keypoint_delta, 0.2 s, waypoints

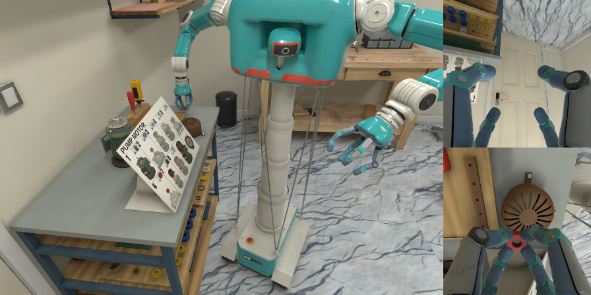R -203 558 1188, -1 100 -1, 60 0 -80, 18, tips 0 -16 122, 15 0 122, 0 15 122, -16 0 122. L 304 410 534, -67 71 -19, 68 49 -55, 70, tips 0 42 123, 42 0 123, 0 -41 123, -42 0 123. Base. Camera 1528, -2 56 83, 100 3 0

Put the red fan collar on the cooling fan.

R457468497509500488491500511t500511494i484500491m500483491r516500492 L500500500502502497496498502t500500500i500500500m500500500r500500500 B500500500
